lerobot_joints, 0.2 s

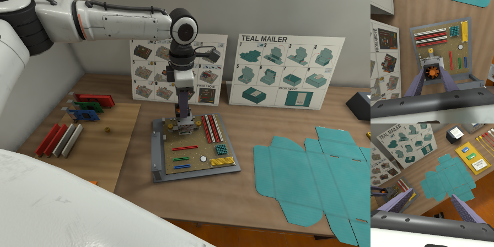R joints 120 56 -69 126 -72 107 -85, 369 -219 389, 42 3 -91, -34 -92 -19, 128. L joints 101 38 -104 91 98 -83 -8, 501 198 137, 0 1 -100, -86 -50 0, 49. Torso joints 385. Base. Camera 140 31 529, 59 26 -77, 40 -92 0
{"right_j1.pos": 119.7, "right_j2.pos": 56.4, "right_j3.pos": -68.8, "right_j4.pos": 125.5, "right_j5.pos": -72.2, "right_j6.pos": 107.2, "right_j7.pos": -84.6, "right_grip.pos": 100, "left_j1.pos": 100.7, "left_j2.pos": 38.1, "left_j3.pos": -104.1, "left_j4.pos": 91.5, "left_j5.pos": 98.2, "left_j6.pos": -82.9, "left_j7.pos": -8.0, "left_grip.pos": 38, "t1.pos": 384.5, "forward.pos": 0.0, "left.pos": 0.0, "turn_left.pos": 0.0}

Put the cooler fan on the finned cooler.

{"right_j1.pos": 119.8, "right_j2.pos": 56.3, "right_j3.pos": -68.7, "right_j4.pos": 125.5, "right_j5.pos": -72.1, "right_j6.pos": 107.2, "right_j7.pos": -84.4, "right_grip.pos": 100, "left_j1.pos": 100.3, "left_j2.pos": 37.3, "left_j3.pos": -103.9, "left_j4.pos": 91.2, "left_j5.pos": 98.0, "left_j6.pos": -82.5, "left_j7.pos": -6.3, "left_grip.pos": 30, "t1.pos": 384.6, "forward.pos": 0.0, "left.pos": 0.0, "turn_left.pos": 0.0}
